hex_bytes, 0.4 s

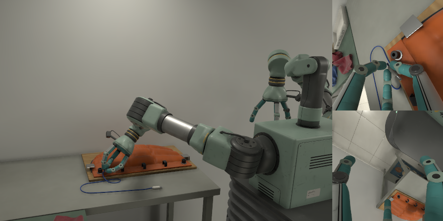R 426 350 1243, 0 100 0, -92 0 -40, 142, tips 0 -82 147, 71 41 147, -71 41 147. L -220 558 1236, -56 68 -47, -29 36 88, 10, tips 0 13 146, 10 -6 145, -11 -7 146. Base. Camera 607, 1 24 97, 100 -3 0

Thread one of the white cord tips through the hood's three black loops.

80080080080080080000080080080080080080080080080078D8D17A36918D0993F3C800800800800800800800800800800800800
